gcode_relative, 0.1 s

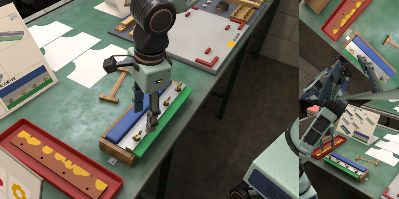R 358 252 998, 1 1 -100, 97 -25 0, 63. Base. Camera 11 571 1520, 51 -49 -70, -65 -75 5

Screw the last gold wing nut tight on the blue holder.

G91 G1 X-10.3 Y-3.0 Z14.4 A0.0 B0.0 C0.0 S80.2
